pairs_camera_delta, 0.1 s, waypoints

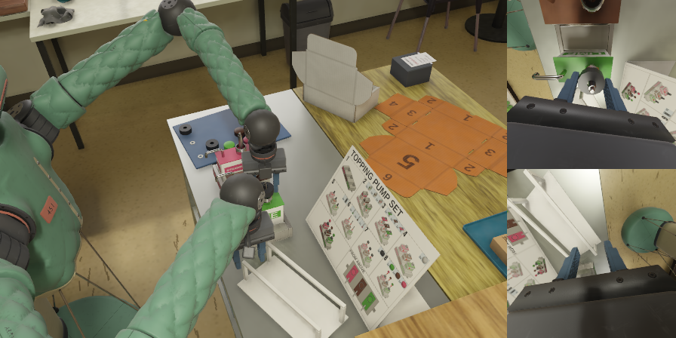R -9 204 1081, 6 73 68, -95 26 -20, 46. L 32 52 1296, 6 73 68, 99 -10 2, 45. Camera 1082, -6 -73 -68

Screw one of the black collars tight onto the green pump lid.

R: position x=+0 y=+0 z=+0 rotation rx=+0.2 ry=-0.2 rz=+0.2 | L: position x=+2 y=+12 z=+11 rotation rx=+0.1 ry=+0.2 rz=+0.1 grip=-4
